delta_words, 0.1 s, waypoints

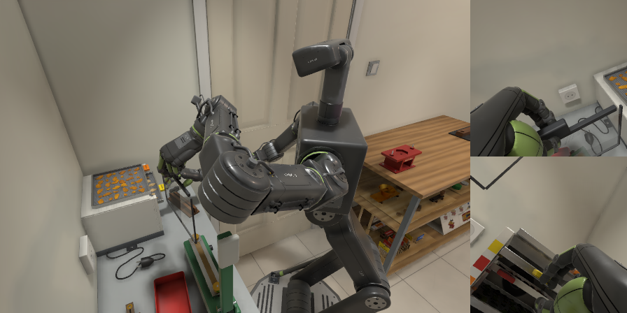R -284 672 879, -80 47 -37, -42 -88 -21, 18, tips 15 31 125, 23 63 125, 6 64 125, -10 41 66, -22 39 60. L -178 406 608, -22 96 19, 85 9 53, 7, tips 16 -36 124, 23 -59 125, 7 -58 124, -10 -43 56, -22 -42 51. Base. Camera 814, -1 51 86, 100 1 0

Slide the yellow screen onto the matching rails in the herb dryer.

R left 22 up 2 near 10 tipaway 2 tipright 4 open 1t500499499i500501500l500500499 L up 1 near 1 ccw 1 close 7t501483494i499508497m498508496r500501500l501500501 B499500500
